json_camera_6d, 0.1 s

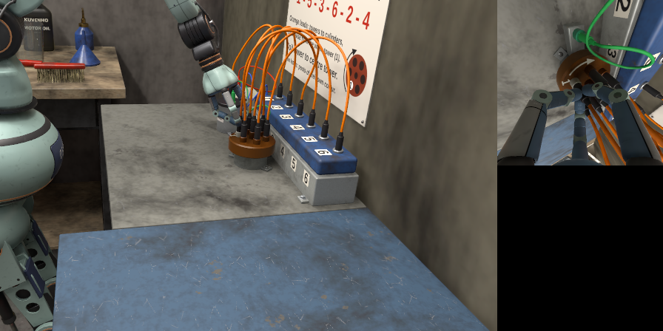R -30 -117 1286, 40 89 23, 85 -27 -45, 6, tips 0 -5 141, 12 5 144, -14 7 145. Base. Camera 552, 8 -90 -42
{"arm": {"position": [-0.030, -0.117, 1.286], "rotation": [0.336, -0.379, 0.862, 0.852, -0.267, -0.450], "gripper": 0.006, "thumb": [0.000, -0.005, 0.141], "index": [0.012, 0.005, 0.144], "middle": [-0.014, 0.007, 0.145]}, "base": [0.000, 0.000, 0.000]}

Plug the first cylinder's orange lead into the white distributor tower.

{"arm": {"position": [-0.029, -0.114, 1.287], "rotation": [0.336, -0.377, 0.863, 0.856, -0.259, -0.447], "gripper": 0.000, "thumb": [0.000, -0.007, 0.141], "index": [0.012, 0.006, 0.144], "middle": [-0.014, 0.008, 0.145]}, "base": [0.000, 0.000, 0.000]}
